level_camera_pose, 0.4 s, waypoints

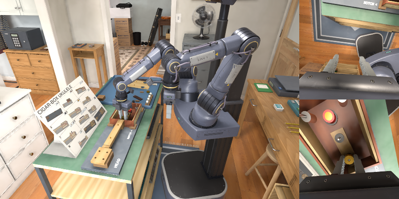R -171 696 965, 0 100 0, 85 0 -52, 24. L 80 490 719, 0 100 0, 16 0 99, 58. Base. Camera 1606, -1 51 86, 100 2 0
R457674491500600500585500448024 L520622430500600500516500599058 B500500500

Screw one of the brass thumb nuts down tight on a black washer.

R457674491500600500557500418039 L520623430
